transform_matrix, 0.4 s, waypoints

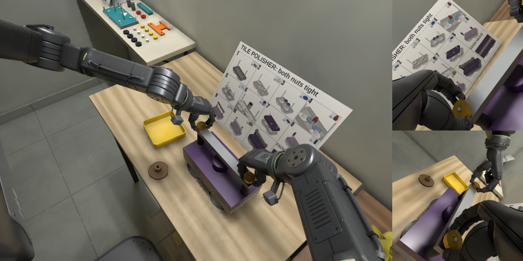R 497 -97 169, 0 0 -100, 3 100 0, 27, tips 13 19 104, 21 59 106, 6 60 105, -8 36 47, -19 34 43. L 505 115 168, 1 0 -100, -96 29 -1, 27, tips 14 -19 105, 21 -58 106, 6 -59 106, -9 -36 47, -18 -35 43. Base. Camera 213 -239 724, 38 49 -79, 80 -60 0
right matrix: -1.000 0.030 0.003 0.497 0.030 1.000 0.000 -0.097 -0.003 0.000 -1.000 0.169; gripper: 0.027; thumb: 0.013 0.019 0.104; index: 0.021 0.059 0.106; middle: 0.006 0.060 0.105; ring: -0.008 0.036 0.047; little: -0.019 0.034 0.043
left matrix: -0.285 -0.958 0.005 0.505 -0.958 0.285 0.000 0.115 -0.002 -0.005 -1.000 0.168; gripper: 0.027; thumb: 0.014 -0.019 0.105; index: 0.021 -0.058 0.106; middle: 0.006 -0.059 0.106; ring: -0.009 -0.036 0.047; little: -0.018 -0.035 0.043
base: 0.000 0.000 0.000

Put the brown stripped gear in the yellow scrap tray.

right matrix: -0.992 0.128 0.001 0.489 0.128 0.992 0.000 -0.108 -0.001 0.000 -1.000 0.197; gripper: 0.042; thumb: 0.013 0.012 0.104; index: 0.021 0.067 0.106; middle: 0.006 0.066 0.105; ring: -0.008 0.034 0.053; little: -0.018 0.033 0.048
left matrix: -0.244 -0.970 0.004 0.483 -0.970 0.244 0.001 0.120 -0.002 -0.003 -1.000 0.195; gripper: 0.043; thumb: 0.013 -0.011 0.105; index: 0.020 -0.067 0.106; middle: 0.006 -0.066 0.106; ring: -0.009 -0.034 0.052; little: -0.018 -0.033 0.048
